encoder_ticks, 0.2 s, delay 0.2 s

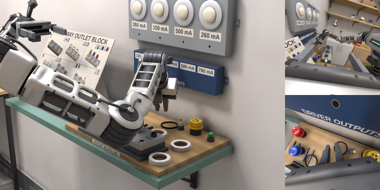R joints 52 33 -45 88 -124 73 0, 587 -144 80, 45 34 -82, 61 -80 0, 16. L joints 21 41 11 109 -54 85 -46, 386 207 293, 8 -99 -7, -100 -8 1, 110. Torso joints 369. Camera -225 -1053 506, 60 74 -30, 78 -63 0
2636,2420,1539,3053,638,2880,2048,16,2288,2517,2178,3288,1438,3018,1525,110,369

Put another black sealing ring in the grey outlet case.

2621,2418,1534,3044,630,2858,2041,16,2288,2517,2178,3288,1437,3018,1525,110,369
